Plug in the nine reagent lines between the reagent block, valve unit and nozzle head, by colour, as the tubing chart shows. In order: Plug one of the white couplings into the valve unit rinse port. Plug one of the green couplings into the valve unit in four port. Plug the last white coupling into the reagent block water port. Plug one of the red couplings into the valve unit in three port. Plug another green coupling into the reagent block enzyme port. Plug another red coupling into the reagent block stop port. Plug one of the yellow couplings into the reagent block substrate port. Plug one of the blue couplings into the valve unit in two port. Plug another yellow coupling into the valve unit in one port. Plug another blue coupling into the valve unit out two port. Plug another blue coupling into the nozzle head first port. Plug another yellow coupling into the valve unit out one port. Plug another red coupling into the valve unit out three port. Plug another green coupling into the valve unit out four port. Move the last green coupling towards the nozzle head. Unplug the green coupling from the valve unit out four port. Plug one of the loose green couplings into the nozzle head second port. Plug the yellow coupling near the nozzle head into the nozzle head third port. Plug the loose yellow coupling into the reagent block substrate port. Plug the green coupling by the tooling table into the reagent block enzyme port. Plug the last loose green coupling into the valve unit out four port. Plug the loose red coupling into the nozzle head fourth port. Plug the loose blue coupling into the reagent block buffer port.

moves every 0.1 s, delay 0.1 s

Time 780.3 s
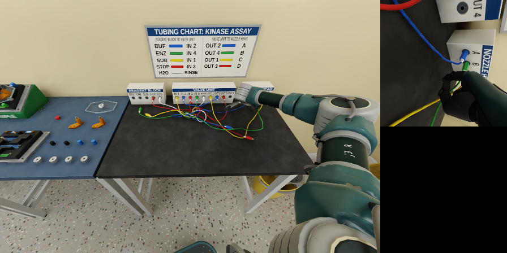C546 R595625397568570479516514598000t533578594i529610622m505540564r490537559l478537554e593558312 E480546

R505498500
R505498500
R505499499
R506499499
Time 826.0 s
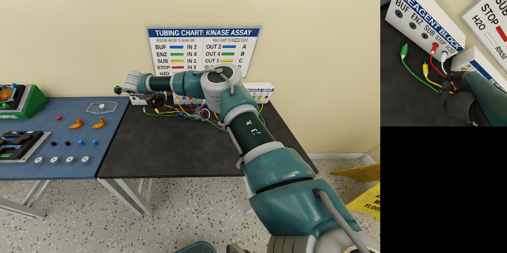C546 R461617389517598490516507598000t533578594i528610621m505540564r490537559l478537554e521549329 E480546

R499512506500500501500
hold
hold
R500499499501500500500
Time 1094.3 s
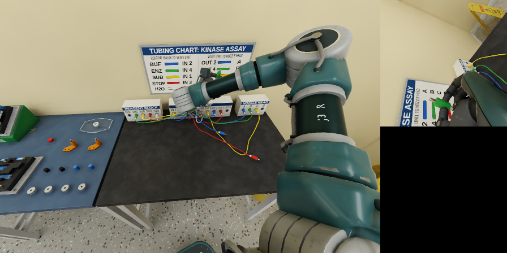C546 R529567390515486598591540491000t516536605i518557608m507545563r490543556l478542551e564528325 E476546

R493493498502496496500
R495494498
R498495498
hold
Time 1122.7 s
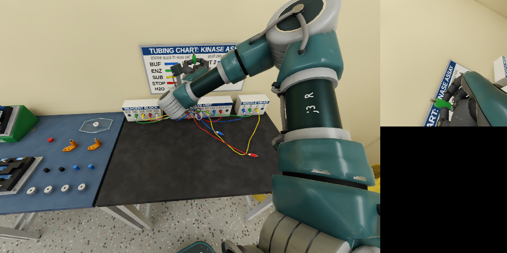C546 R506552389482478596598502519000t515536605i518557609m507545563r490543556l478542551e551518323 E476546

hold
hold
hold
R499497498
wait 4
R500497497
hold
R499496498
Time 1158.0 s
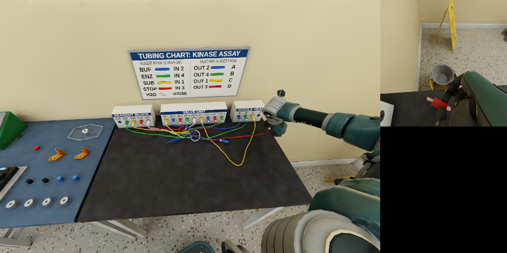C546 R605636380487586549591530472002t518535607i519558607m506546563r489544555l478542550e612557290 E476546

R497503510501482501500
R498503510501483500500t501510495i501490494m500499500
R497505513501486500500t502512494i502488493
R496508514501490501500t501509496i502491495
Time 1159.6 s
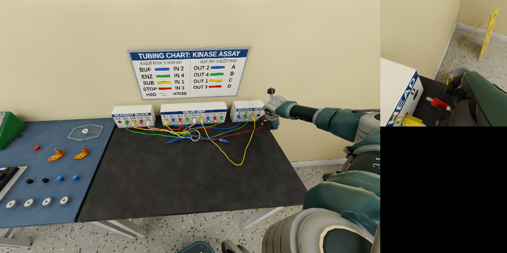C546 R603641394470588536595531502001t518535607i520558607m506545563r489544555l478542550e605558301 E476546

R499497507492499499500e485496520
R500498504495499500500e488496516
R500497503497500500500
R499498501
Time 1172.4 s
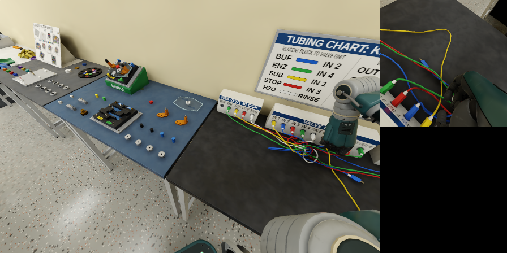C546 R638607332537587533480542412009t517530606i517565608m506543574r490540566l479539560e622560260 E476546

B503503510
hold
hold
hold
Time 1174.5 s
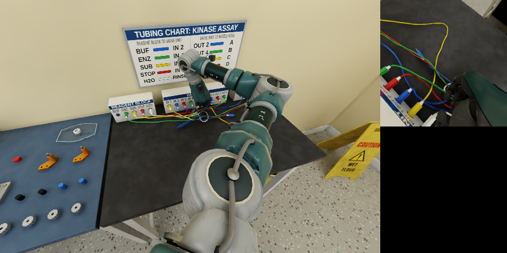C546 R517608400499587550552543426009t517530606i517565608m506543574r490540566l479539560e560560340 E428546

hold
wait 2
R511498495505507503500e513496491
R524498491508516504500e522490484
R540499486501525500500
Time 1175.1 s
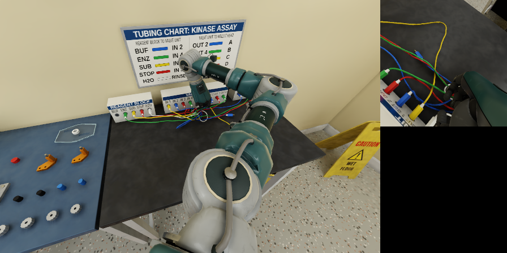C546 R521607398503584555543548424009t517530606i517565608m506543574r490540566l479539560e565558336 E428546

R548503485491530496500
R544507487480528493500
R534509490473523493500
R522508493474516495500
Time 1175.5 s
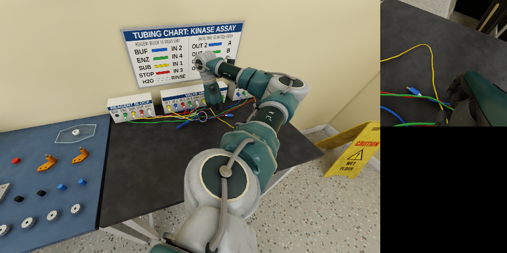C546 R540610392527593526511524404009t517530606i517565608m506543574r490540566l479539560e564556337 E428546

R514505495481509497500e469456519
R506502496490504498500
R502500497
hold
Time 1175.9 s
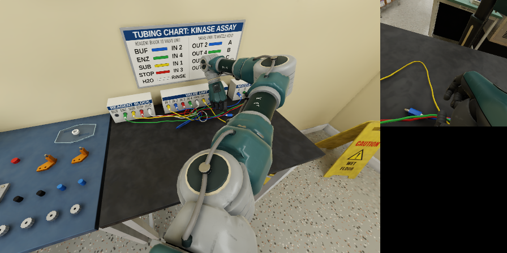C546 R544611390531595507503506400009t517530606i517565608m506543574r490540566l479539560e557545341 E428546

hold
hold
hold
Rt504501501i500502501m500500501
Rt524514502i498519509m499501514r500499507l500500501
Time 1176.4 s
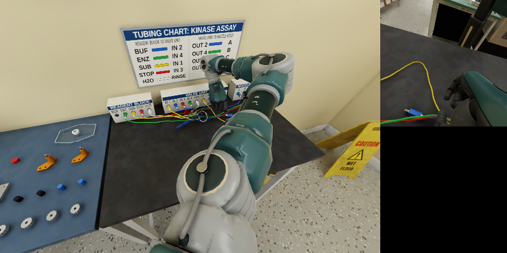C546 R544611390531595507503506400009t518530606i517565608m506543574r490540566l479539560e557545341 E428546

Rt542531495i498547508m498530546r499507532l500500514
Rt543547482i507565493m497582544r495547553l492521540
Rt522554470i510554481m499601513r493592532l482563537
Rt497547469i508526486m500574485r494590500l481578511
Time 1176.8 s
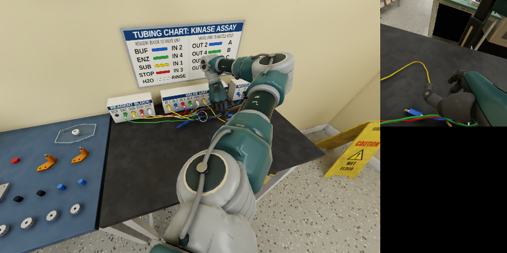C546 R544611390531595507503506400034t569576592i522632607m503618625r486586621l471561602e557545341 E428546

Rt490527480i505509492l488560485
Rt494509492i502501499m501506495r500515491l497524485
Rt499496506i502493506m500477514r501494505
Rt494488515i502482514m501420512r503446518l503479513
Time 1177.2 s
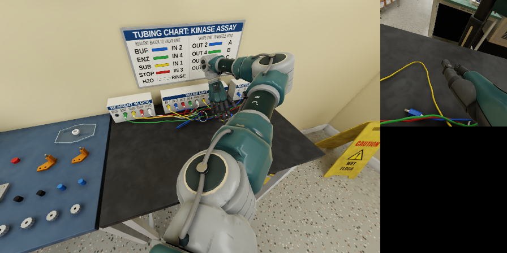C546 R544611390531595507503506400024t561601575i526638602m504642613r483636606l459620588e557545341 E428546

Rt484482519i503477517m501397472r506406490l512435509
Rt476482514m501425444r506415450l518421477
Rt480487509m501473450r504456443l513446453
Rt489496500i500492504m500497479r501492467l508483460
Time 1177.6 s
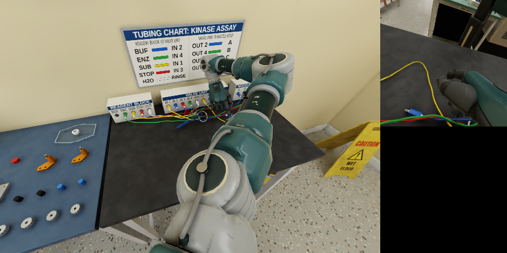C546 R544611390531595507503506400000t537581595i529616619m506539573r490536572l476537573e557545341 E428546

Rt497498499m500500493l503499485
Rt499498500m500501495r500501494l501501495
R493498498501499501500t499498501r500502495
R480494496502496503500t500499500l500500498e495493502
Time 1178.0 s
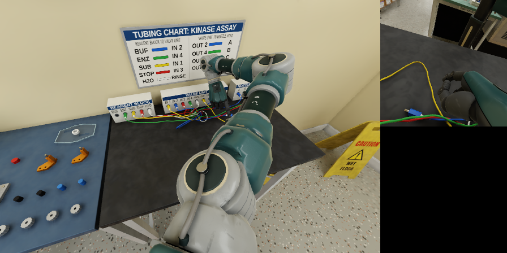C546 R543611390530595508504507400000t533578595i529610622m506540565r490537560l478538555e557545341 E428546

R467491494503493505500t500499500l500500499e492485502
R459490493504491507500e490483503
R455489493504491508500e489487504
R454488493504490508500e490495505
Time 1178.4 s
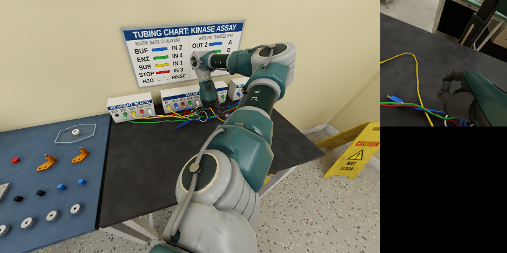C546 R527607388520597516515513402000t533578595i529610622m506540564r490538558l478538554e554538341 E428546

R453490493504490508500
R453491493504490508500t500501500
R453493493504489508500
R453496493504489508500
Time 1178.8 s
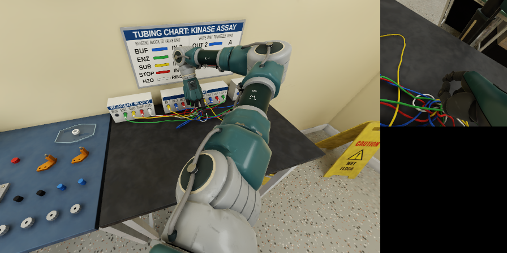C546 R506603386507597524528521406000t533578595i529610622m506540564r490538558l478538554e551540344 E428546

R453497493503489509500
R454497494503489509500
R458497494502490508500
R466498495502492506500
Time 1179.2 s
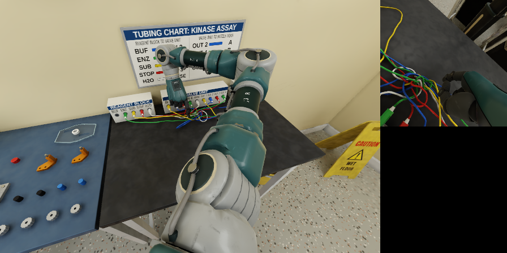C546 R486602384491596527539529413000t533578595i529610622m506540564r490538558l478538554e544546348 E428546

R478498496501495504500
hold
R499499498500499501500
hold
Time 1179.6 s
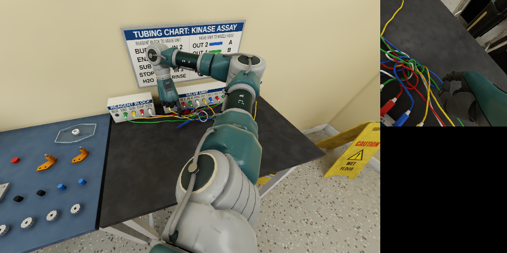C546 R480602383486595528542531415000t533578595i529610622m506540564r490538558l478538554e542548349 E428546

hold
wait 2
R502500499
hold
hold
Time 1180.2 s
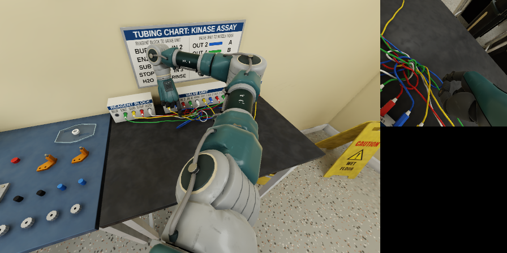C546 R480602383486595527543531415000t533578595i529610622m506540564r490538558l478538554e542548349 E428546

hold
R502508500
R504517501
R505520502
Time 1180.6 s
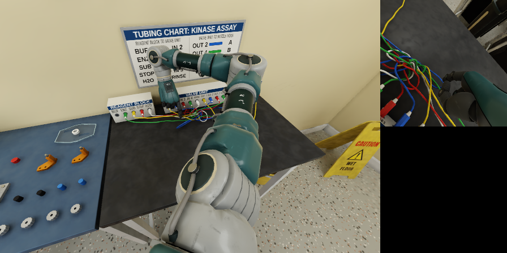C546 R481606384486595527543531415000t533578595i529610622m506540564r490538558l478538554e542548349 E428546

R504519501
R502517499
R501515498
R501513495
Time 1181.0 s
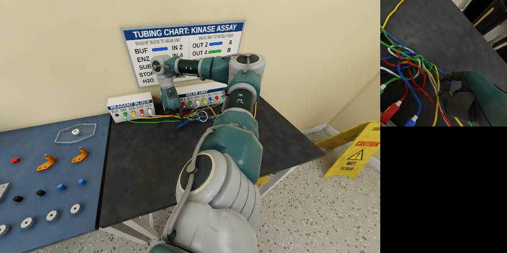C546 R482614384486595528542531415000t533578595i529610622m506540564r490538558l478538554e542548349 E428546

R502512491
R502508488
R502505486
R502504486
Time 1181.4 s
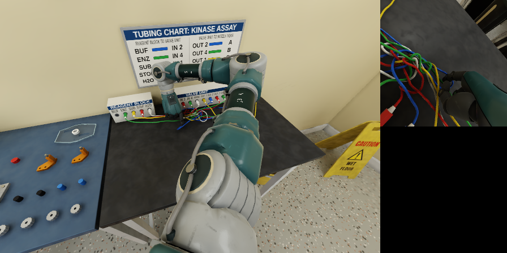C546 R483618380486595528543531415000t533578595i529610622m506540564r490538558l478538554e543546348 E428546

R501505486
R500506488
R499506490
R499503494
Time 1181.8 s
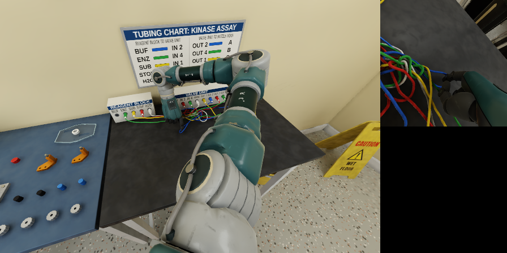C546 R483620376486595528543531415000t533578595i529610622m506540564r490538558l478538554e544545348 E428546

hold
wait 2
R500500498
R499501498
R499503497
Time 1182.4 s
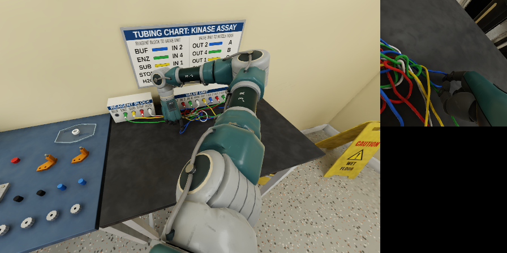C546 R482621375486595528543531415000t533578595i529610622m506540564r490538558l478538554e544545348 E428546

R498503497
R498503497
R499502498
R501499499i499501499
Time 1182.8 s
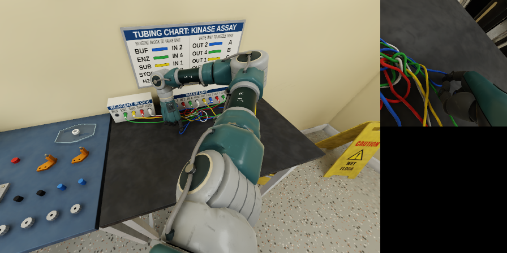C546 R482622375486595528543531415000t533578595i530609622m506540564r490538558l478538554e543546348 E428546

Ri498501499
hold
hold
hold
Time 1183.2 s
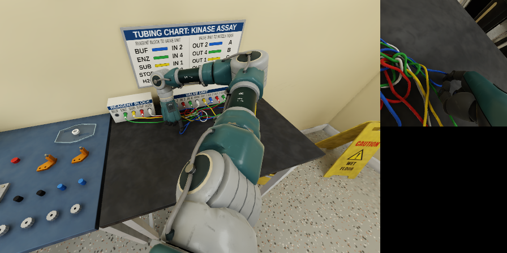C546 R482622375486595527543531415000t533578595i529610621m506540564r490538558l478538554e544546348 E428546

hold
R499499498
R497499497
R496499496
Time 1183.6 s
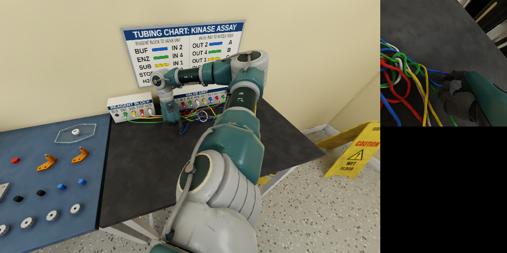C546 R481622374486595528543531415000t533578595i529610621m506540564r490538558l478538554e543546348 E428546

R496499496
R496499496i500501500
R495499496
R495499496
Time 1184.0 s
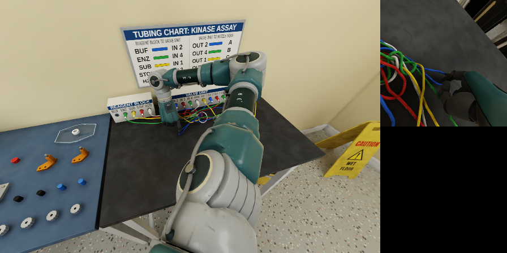C546 R479622373486595528543531415000t533578595i529610621m506540564r490538558l478538554e542547349 E428546

R495499495
R495500495
R495500495
R495499496i498500500
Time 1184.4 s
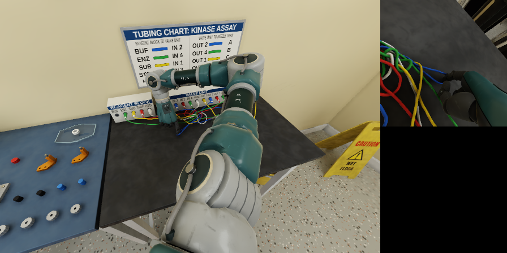C546 R477622372486595528543531415000t533578595i530610621m506540564r490538558l478538554e541548349 E428546

R495499496
R495499496
R495500495
R495500495
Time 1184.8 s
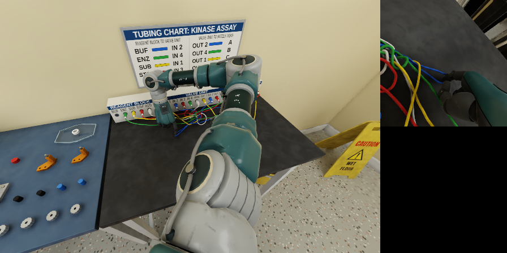C546 R475622371486595528543531415000t533578595i530610621m506540564r490538558l478538554e540549350 E428546

R495500495500501501500
R494499496i497501500
R494499496
R494500495
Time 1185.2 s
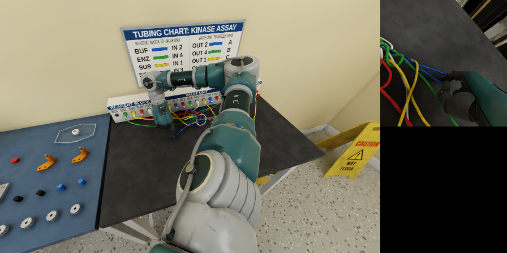C546 R473622370486595528543531415000t533578595i530610622m506540564r490538558l478538554e539550350 E428546

R494500495
R494499495
R494499495
R494499495i496501500
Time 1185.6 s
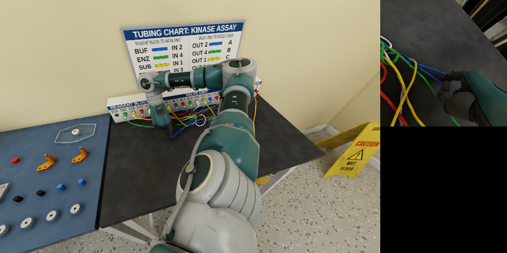C546 R471622368486595528543531415000t533578595i530610622m506540564r490538558l478538554e538551350 E428546

R494500495
R494500495
R500499499500500500500
hold
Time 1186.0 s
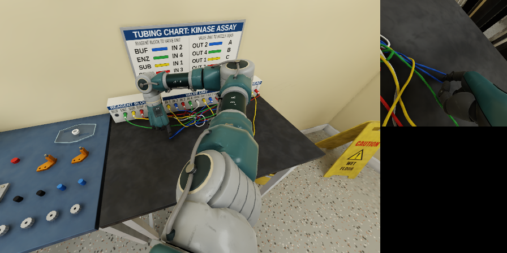C546 R469621367486595528543531415000t533578595i529610622m506540564r490538558l478538554e537552351 E428546

Ri496501499
hold
hold
hold
R508500504500502501500
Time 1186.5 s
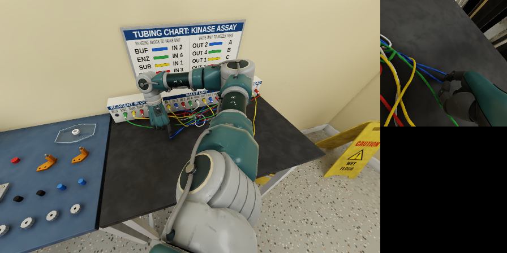C546 R470621368486595528543531415000t533578595i528610621m506540564r490538558l478538554e537552351 E428546

R516500508
R521500510500502500500
R520499510i500501500
R519499507500501500500i502500500
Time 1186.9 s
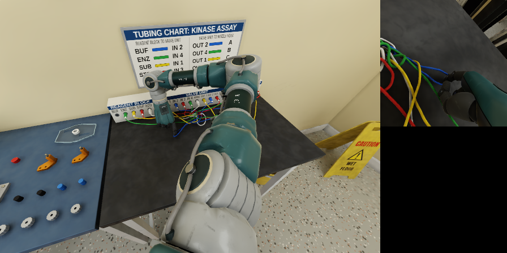C546 R477622372486595528542531415000t533578595i526611621m506540564r490538558l478538554e541548349 E428546

R518499502i503499500
R517499497
R515499493
R511495492
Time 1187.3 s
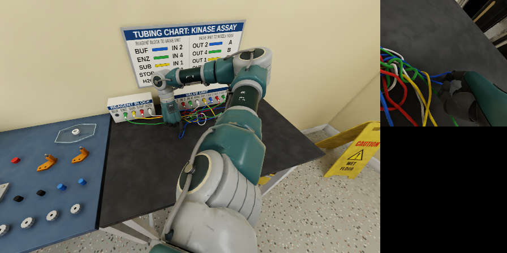C546 R484621372486595528541531414000t533578595i528610621m506540564r490538558l478538554e546542347 E428546

R506490493
R502483497500501500500
R499477501500502500500
R499471502500504500500
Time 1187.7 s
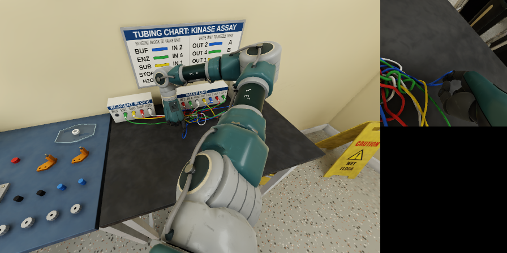C546 R485615371486595528540531414000t533578595i529610621m506540564r490538558l478538554e548540345 E428546

R500468502500505500500
R501470501500505500500
R501476501500504500500
R501486500
